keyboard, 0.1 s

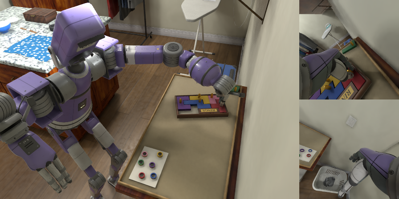R -297 556 339, 0 100 0, 81 0 -59, 96, tips 15 -12 123, 21 106 124, 4 106 125, -13 107 122. L 330 802 850, -2 100 2, -33 1 -94, 4, tips 15 -36 124, 24 -55 125, 6 -57 125, -10 -44 55. Base. Camera 854, -3 67 74, 100 5 0

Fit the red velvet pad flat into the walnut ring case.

L> a1 f1 x4
